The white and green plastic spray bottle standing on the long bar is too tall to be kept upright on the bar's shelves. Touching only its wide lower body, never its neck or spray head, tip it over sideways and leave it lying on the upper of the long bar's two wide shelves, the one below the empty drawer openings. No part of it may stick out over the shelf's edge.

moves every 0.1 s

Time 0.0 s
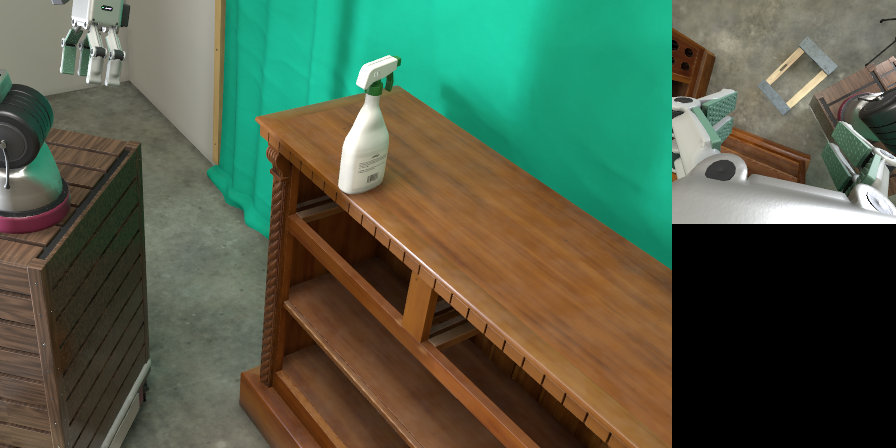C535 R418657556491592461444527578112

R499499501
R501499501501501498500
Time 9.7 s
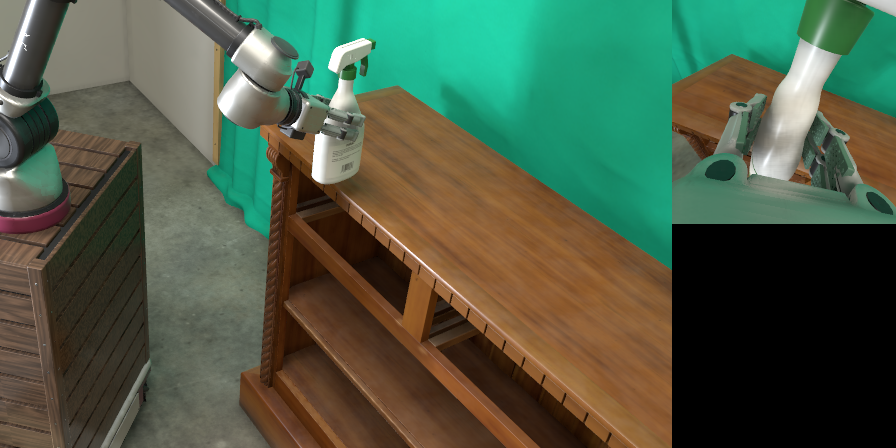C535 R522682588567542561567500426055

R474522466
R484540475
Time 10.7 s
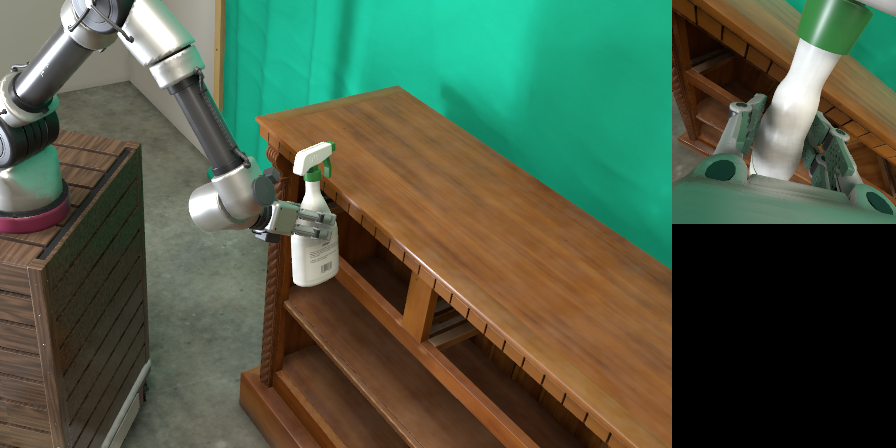C535 R516732573569547555570473434055

R502553499483495492500
R502553499483495492500
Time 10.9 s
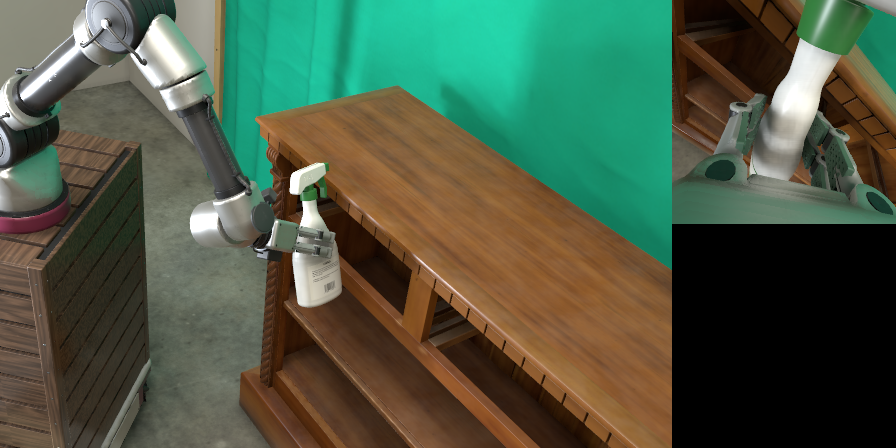C535 R516744573570550551571461441055

R503553500483495491500
R504553500483495491500
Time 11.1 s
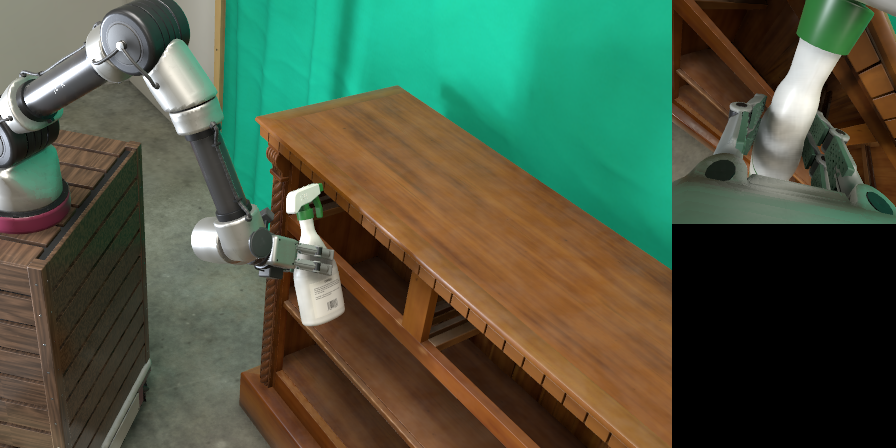C535 R517756573571551548570450449055

R504552502483496492500
R504551503483496491500
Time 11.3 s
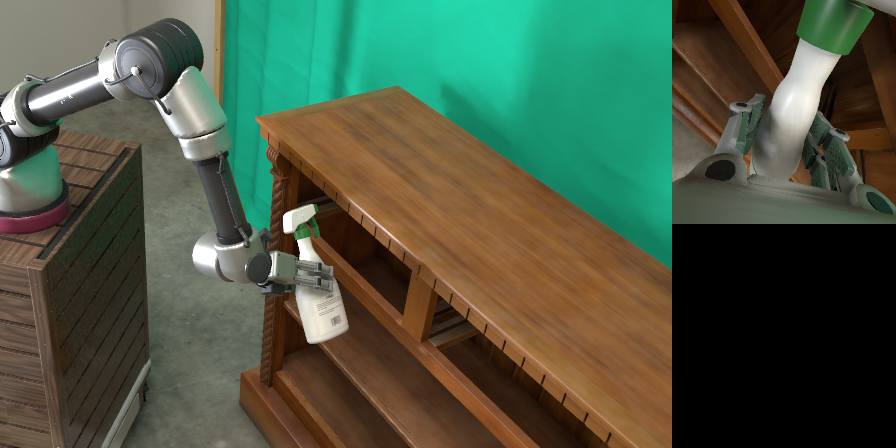C535 R519767573573553544568440458055

R505551504482495491500
R505552504482495491500
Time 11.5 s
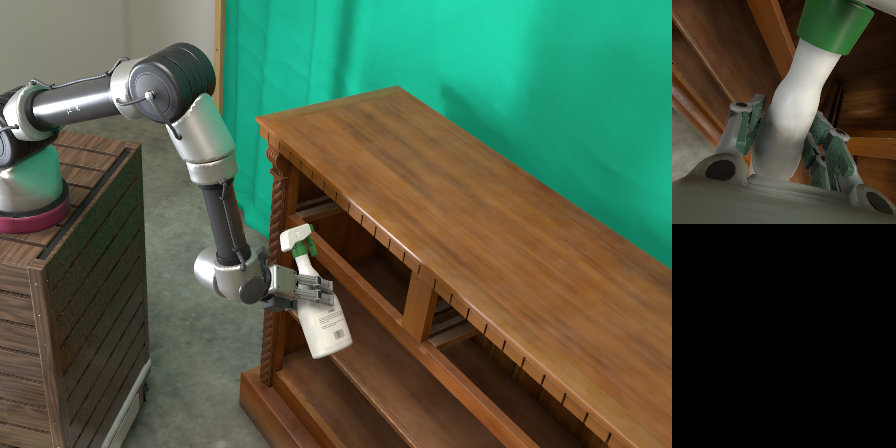C535 R520779573575553539565431469055

R505552506483495491500
R506552508483496491500
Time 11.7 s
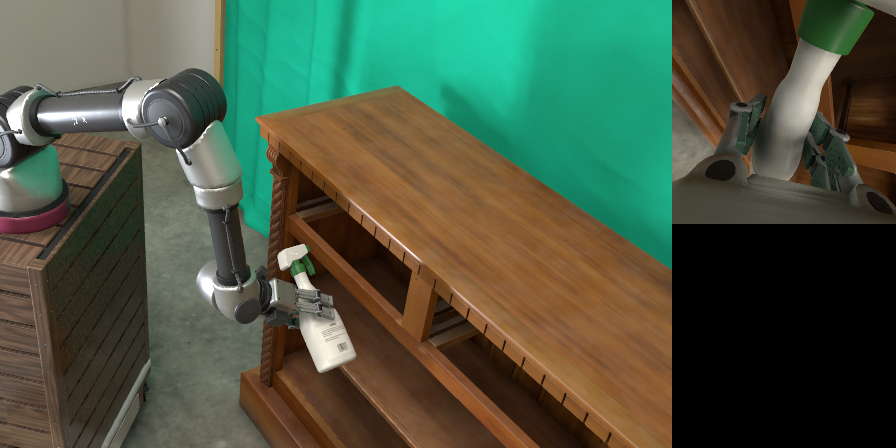C535 R521788574576553536563426477055

R508551510483496491500
R510549513483495491500
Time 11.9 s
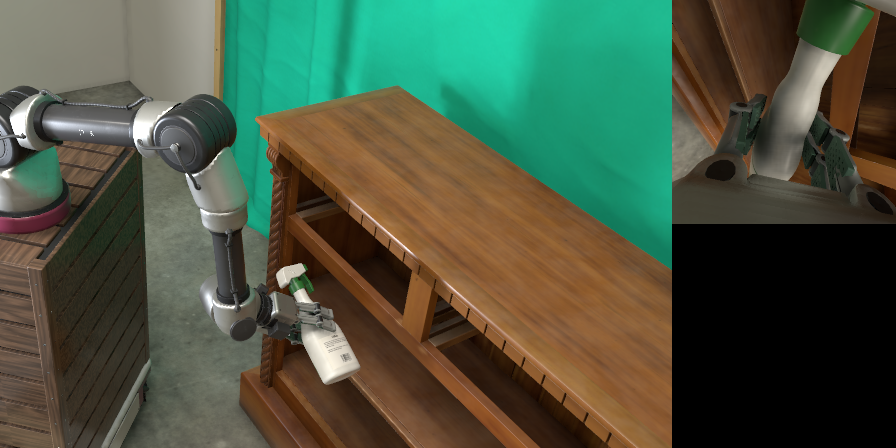C535 R523802576579553531558419492055

R514546518483495490500
R519542523482495490500
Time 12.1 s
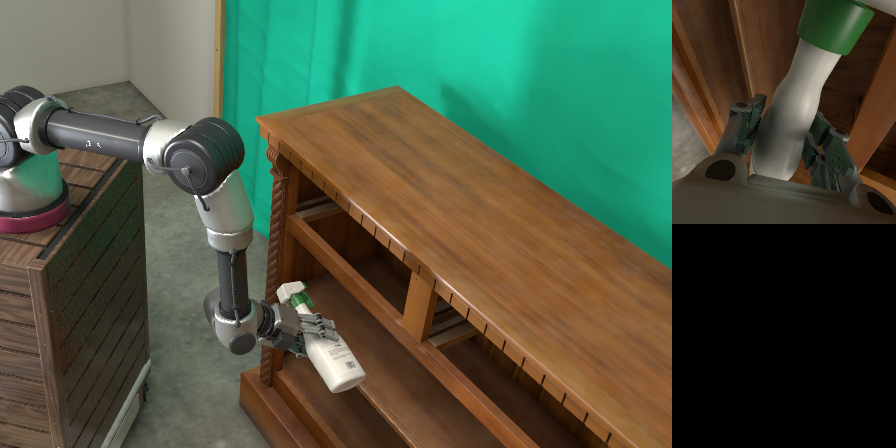C535 R527813579581551528552415504055

R524536528482496491500
R527530532484496491500
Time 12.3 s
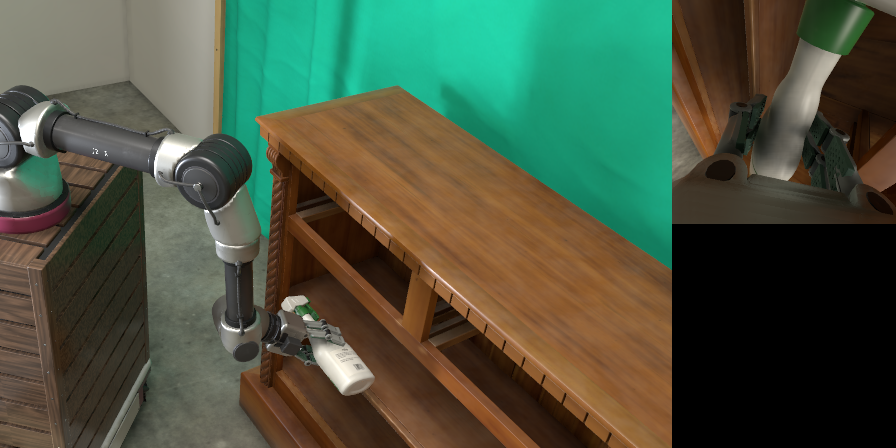C535 R530819583583550525548413514055

R527521533487497493500
R525514530491498495500
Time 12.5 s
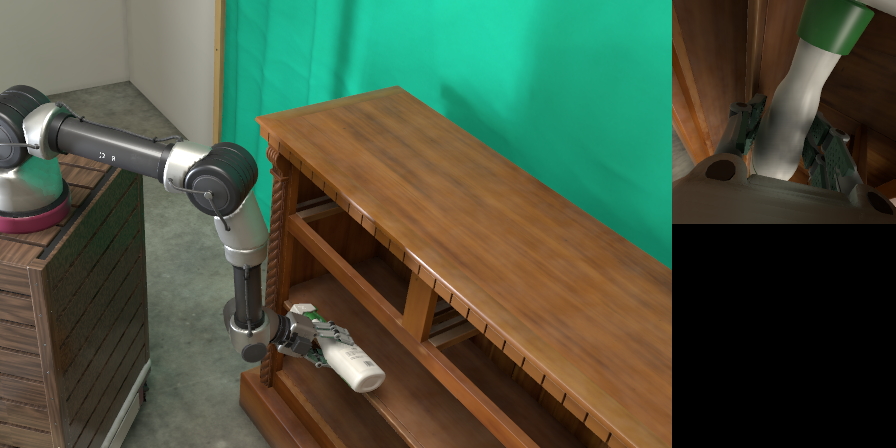C535 R537828591585548522542413526055

R522506524495498497500
R517502519498499498500
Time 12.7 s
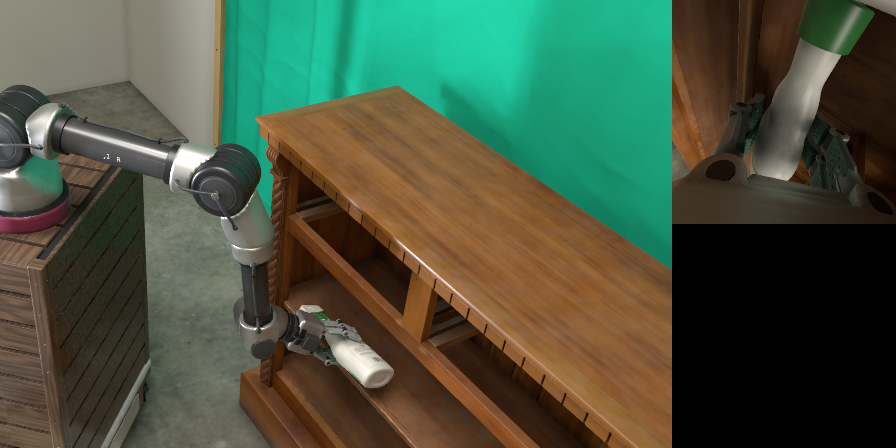C535 R542830596586547521540414530055

R512498513
R507497510
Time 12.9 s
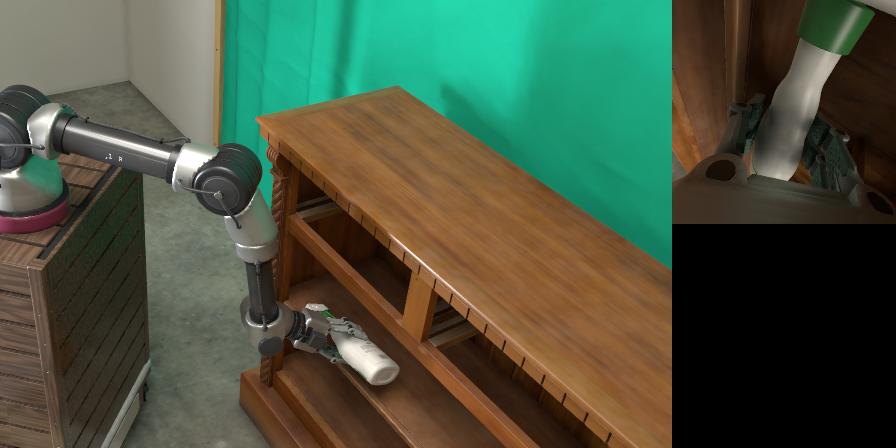C535 R545831599586547521540414531055

R504496504
hold
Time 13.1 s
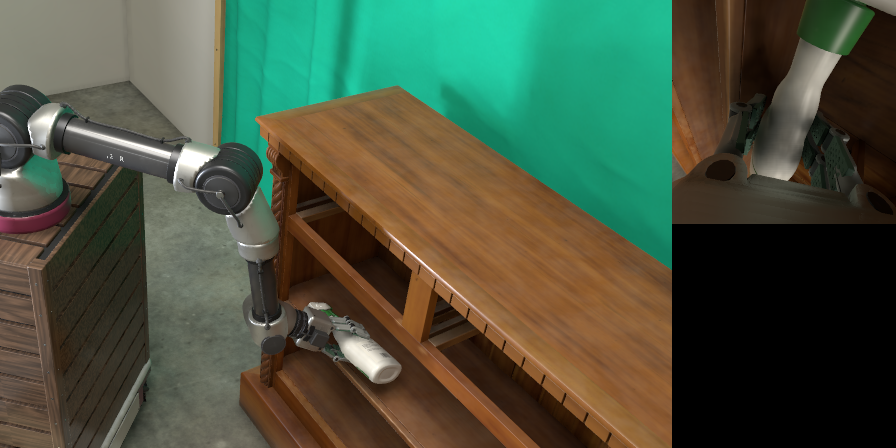C535 R546831600586547521540414531055

hold
hold
R500496501499500498500
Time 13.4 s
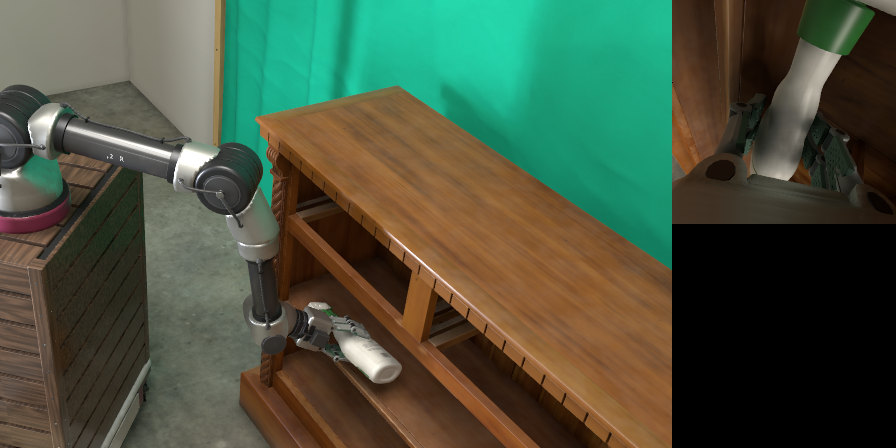C535 R546831600586547521540414530055

R501496501
R509499505
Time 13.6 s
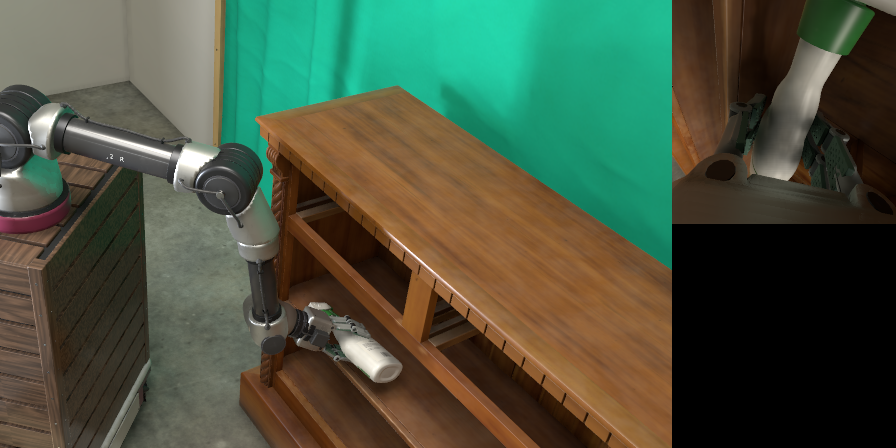C535 R546831600586546520539413531055

R520501510499500499500
R534503517498501498500
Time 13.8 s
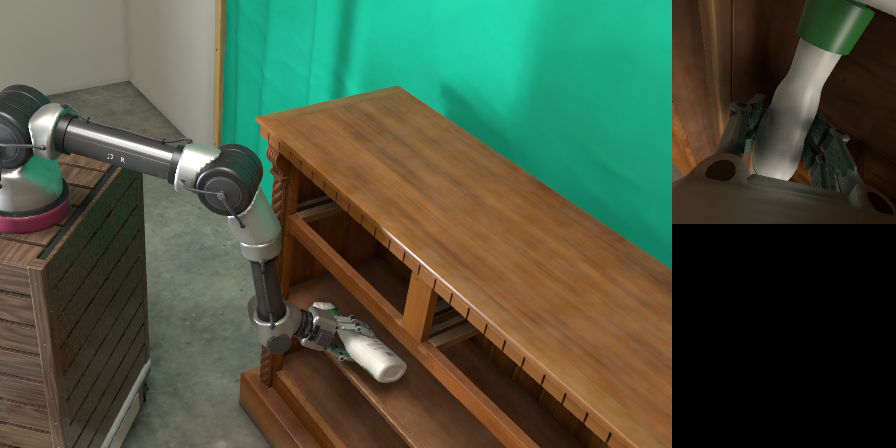C535 R551832602586546521539413531055

R541504521
R540502521
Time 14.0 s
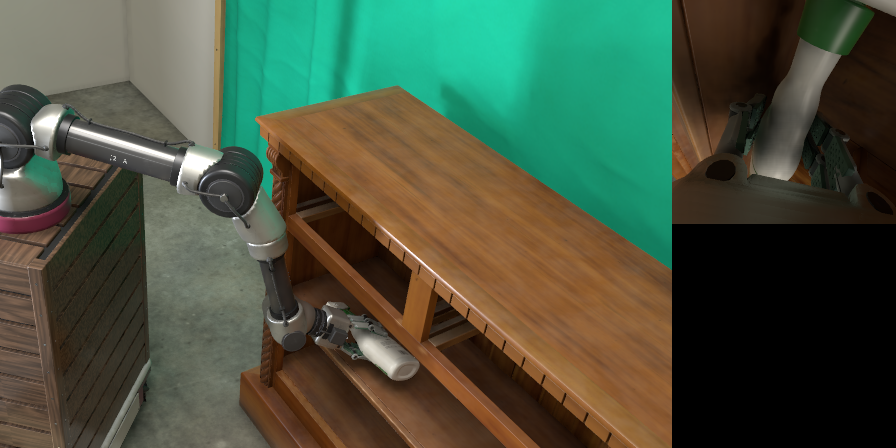C535 R560834606587546519539413532055

R531501516
R522501510
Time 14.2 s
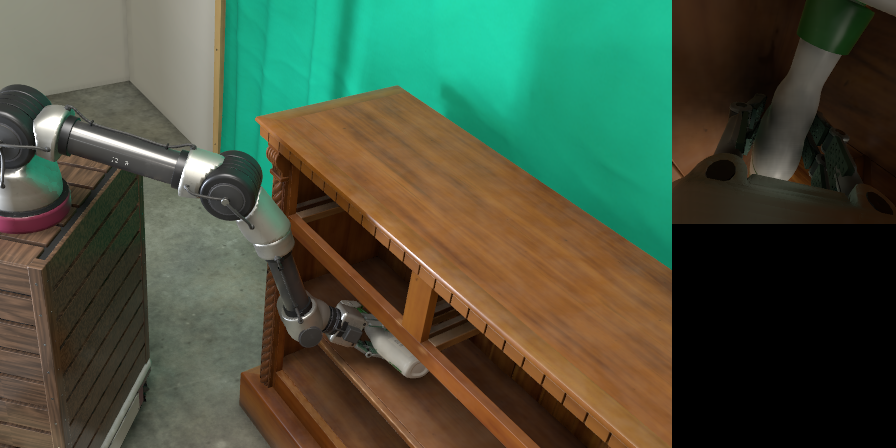C535 R567835609587546519539413532055

R514503507
R508504504
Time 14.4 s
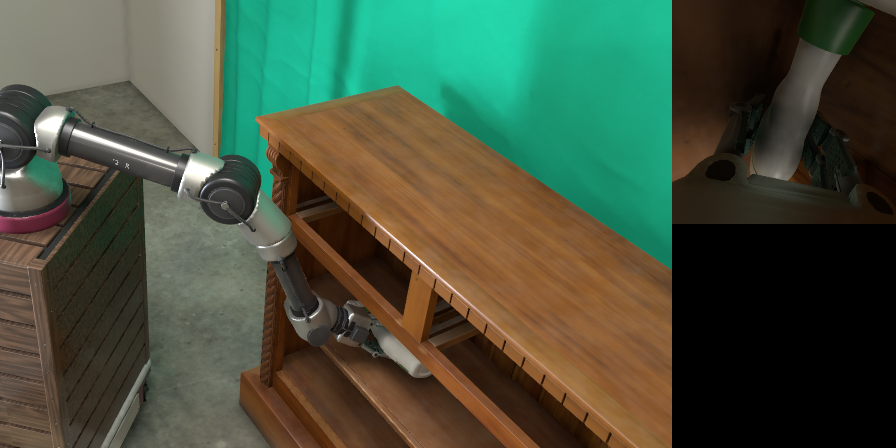C535 R570836611587546519539413532055

R504503502
R501502501
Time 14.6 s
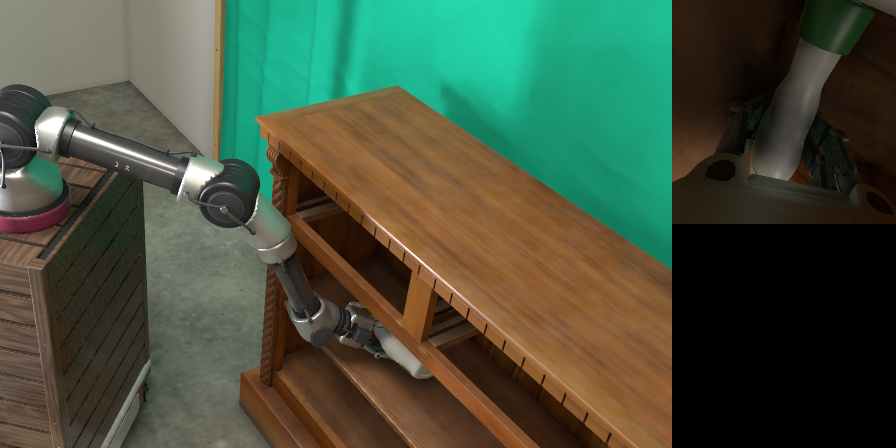C535 R571837611587546519539413532055

R500500501
hold
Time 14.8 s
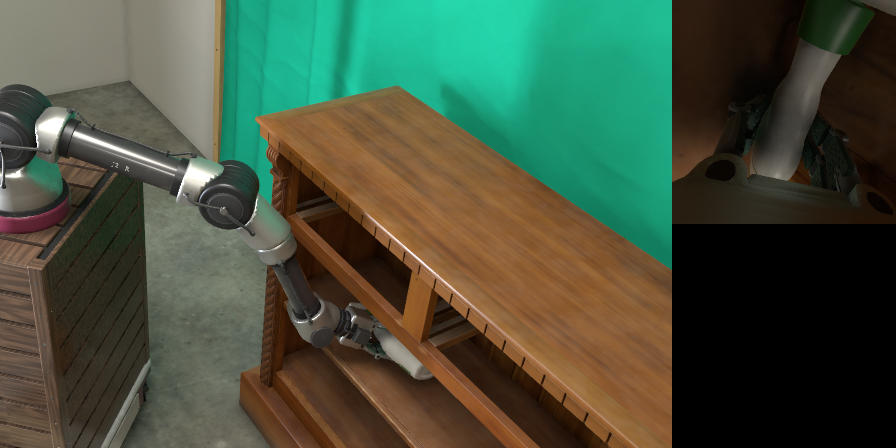C535 R571838612587546519539413532055

hold
R500500500500501499521
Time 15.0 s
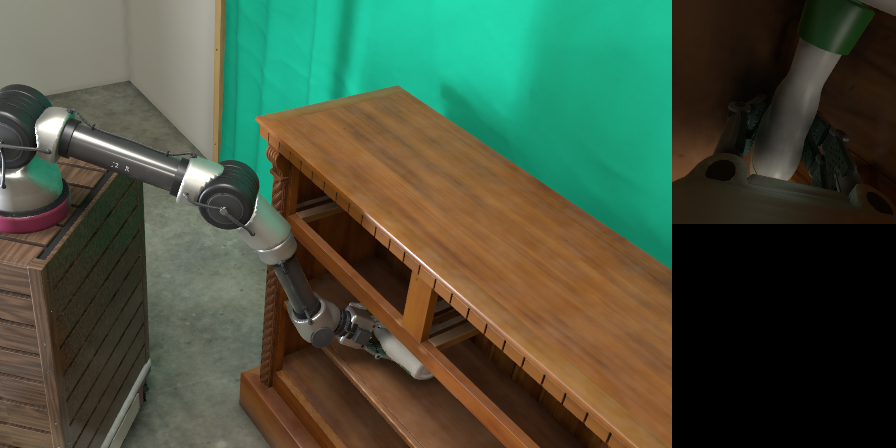C535 R571838612587546519539413532055

hold
hold
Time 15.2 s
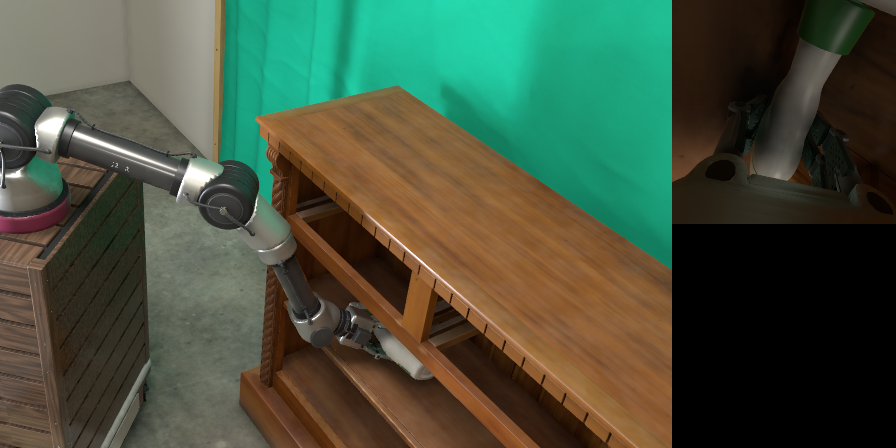C535 R572838612587546519539413531055

hold
hold
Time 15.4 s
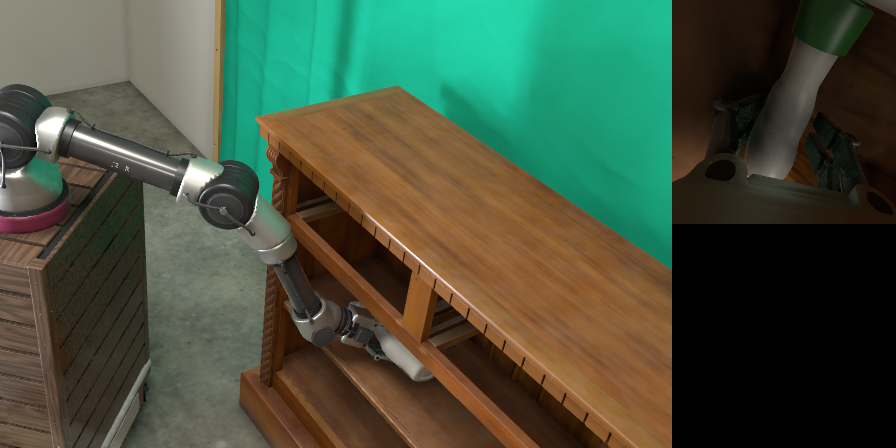C535 R573837612587545519538413531075

hold
R496501499499500501515
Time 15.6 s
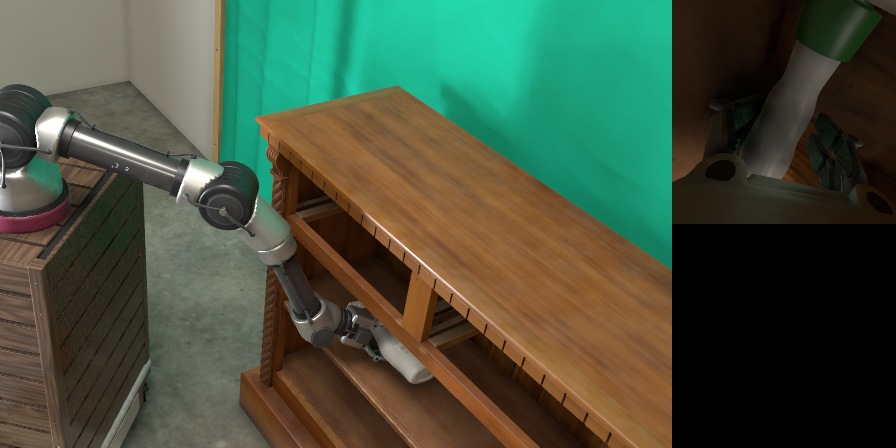C535 R573837612588544519538413531077

R496493499
R494487499
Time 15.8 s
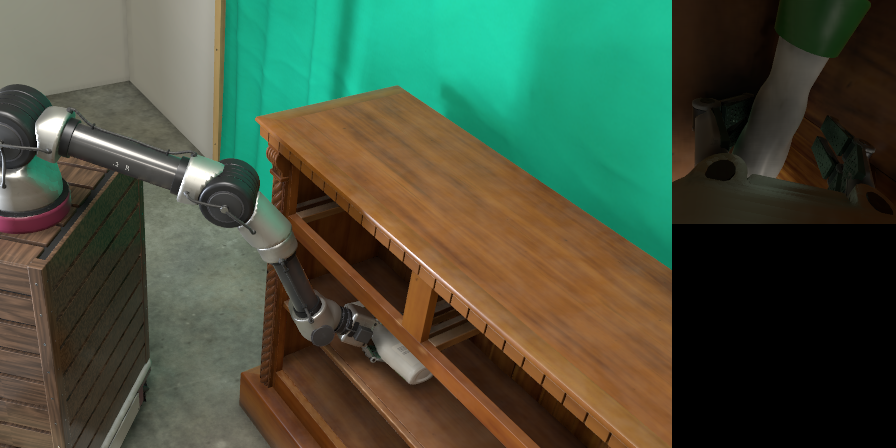C535 R572836612587545519538413531090

R495481499
R495480498
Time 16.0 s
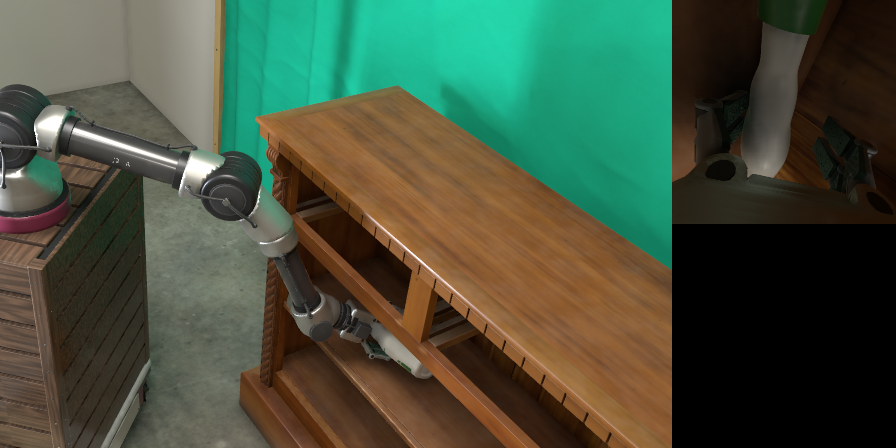C535 R571832612587545518539413531092

R492484497
R489491496
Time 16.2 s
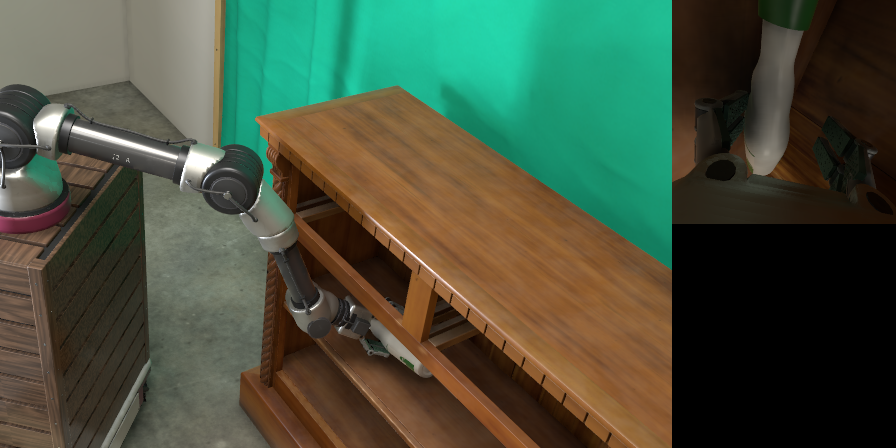C535 R569830611587546518539413531092

R485496496
R483498495
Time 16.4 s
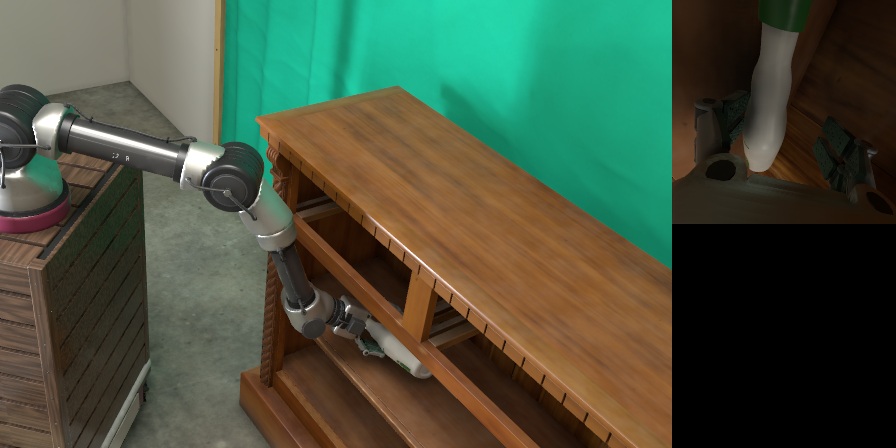C535 R566830610587546518539413531092

R479500493
R476502492
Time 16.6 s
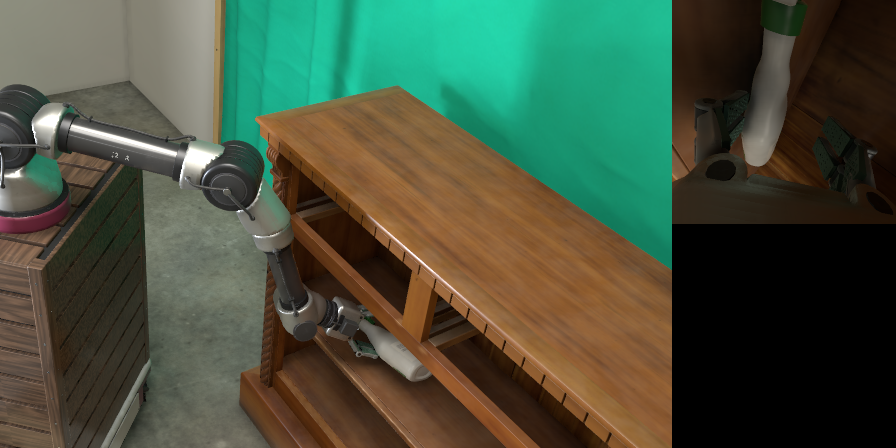C535 R562830608587545518539413531092

R472502491
R468501490500500500520
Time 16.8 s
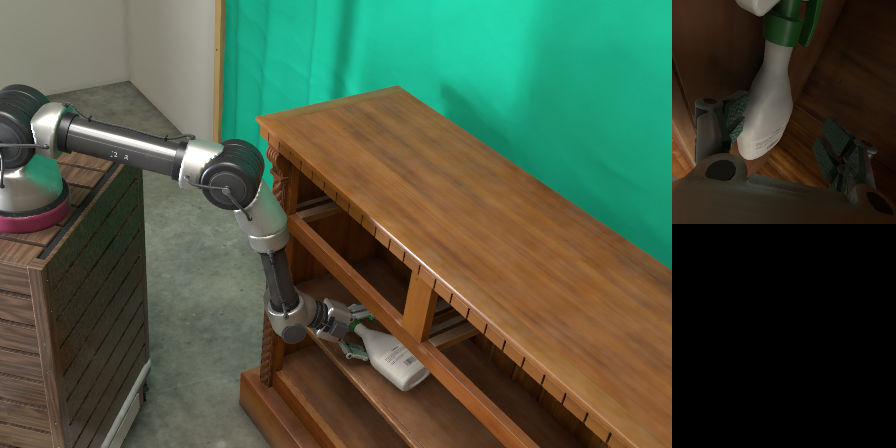C535 R556830607587546518539413532092

R462499489
R457497488
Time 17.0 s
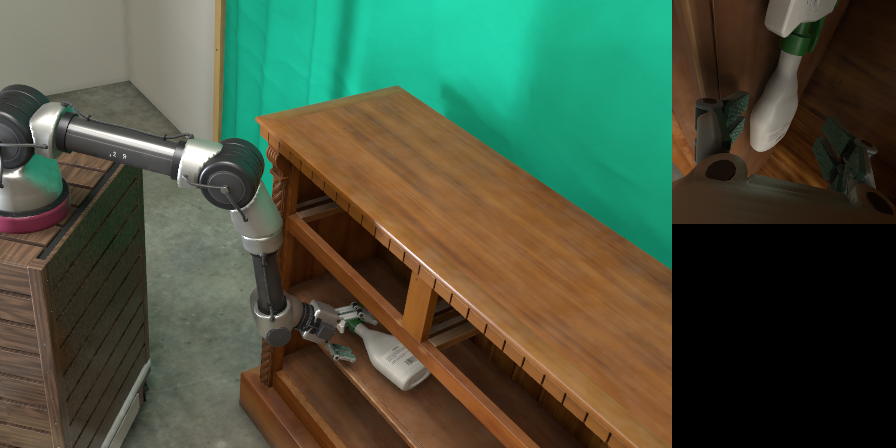C535 R548830604587546518539414532092

R456495488
R459493488
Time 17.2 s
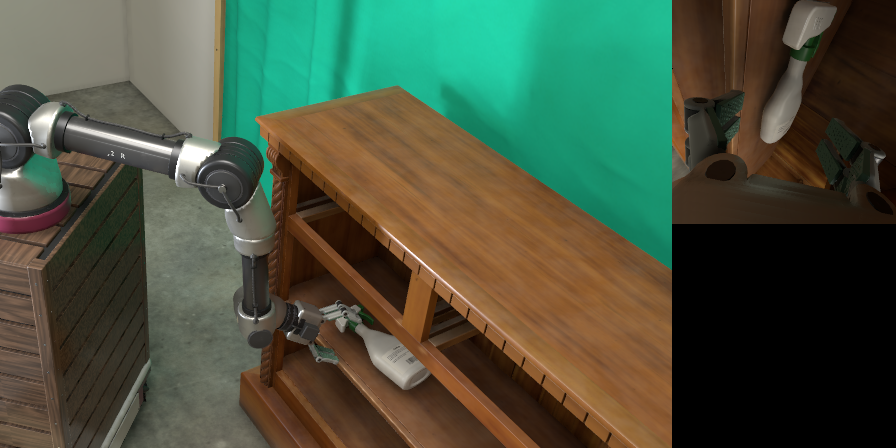C535 R541829602587546518539414532100

R466493491
R474493493
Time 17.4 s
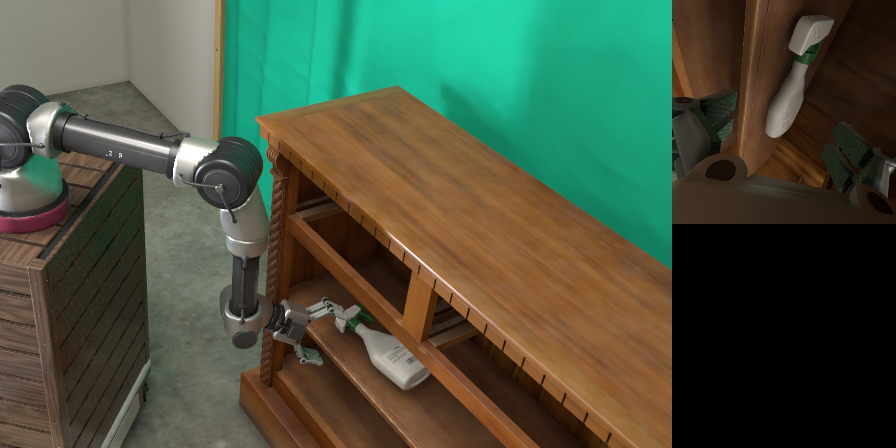C535 R532828600587546518539413532112

R482495496
R489497497
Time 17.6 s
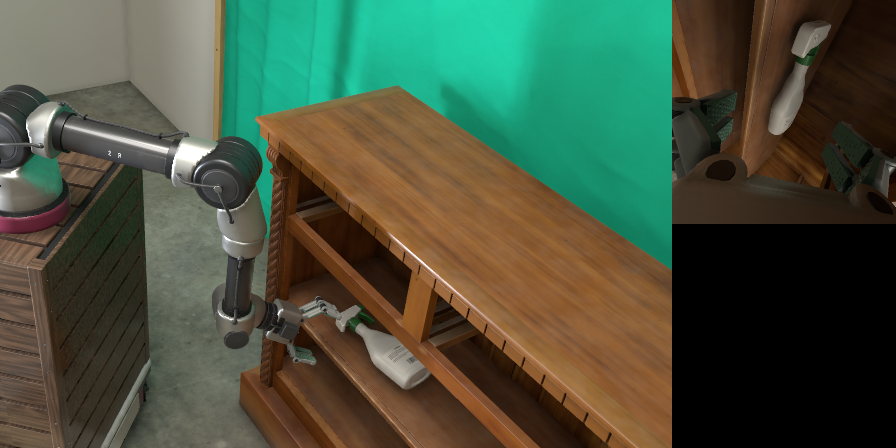C535 R529827599587546518539413532112

R495498499
hold
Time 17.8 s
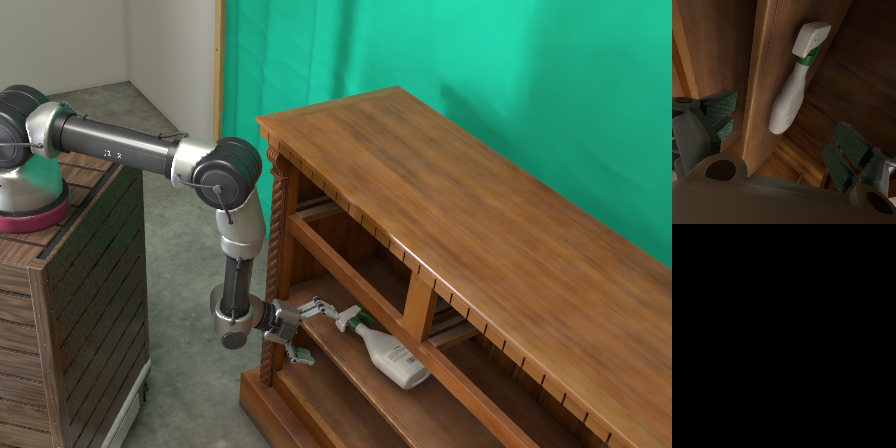C535 R528827599587546518539413532112

hold
hold
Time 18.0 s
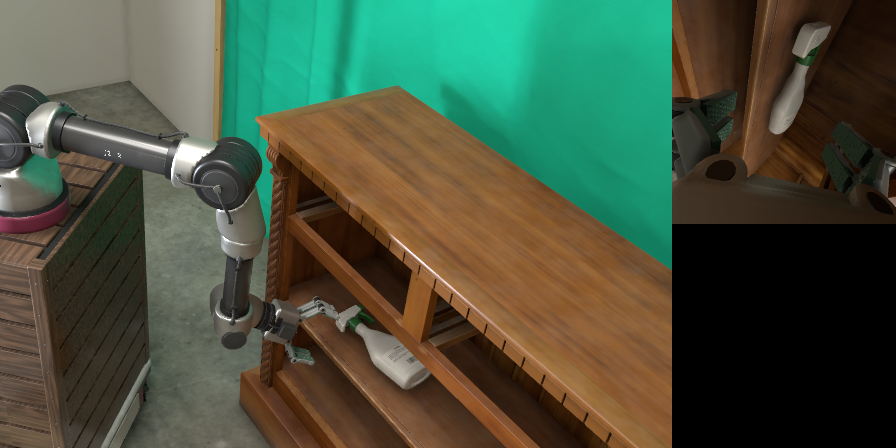C535 R528827599587546518539413532112

hold
hold
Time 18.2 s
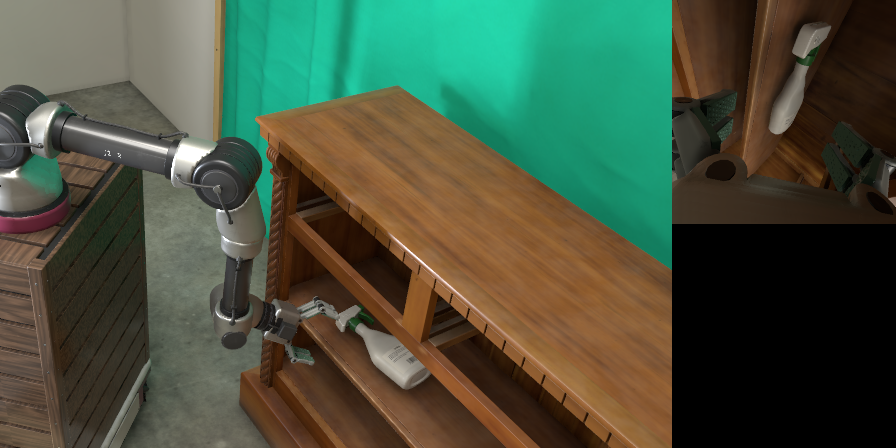C535 R528827599587546518539413532112

hold
hold
